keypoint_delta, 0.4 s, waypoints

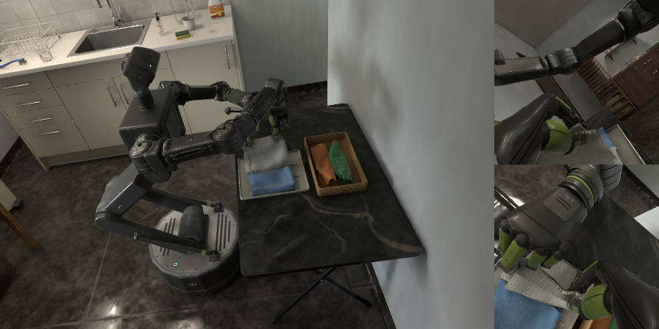R -6 889 1145, 0 82 -57, 0 57 82, 2, tips 15 36 125, 24 52 126, 6 53 127, -10 43 56, -22 42 51. L -128 899 1140, -1 69 -73, 0 73 69, 2, tips 15 -36 126, 24 -52 126, 8 -53 127, -10 -43 56, -22 -41 51. Base. Camera 1029, -10 66 74, 99 15 0

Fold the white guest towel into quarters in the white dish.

R500468495501512516501505510t502517495i498493498m500493497r500500500l501499501 L499468497501504505501512510t501483495i498509497m498509496r500500500l500500500 B500500500
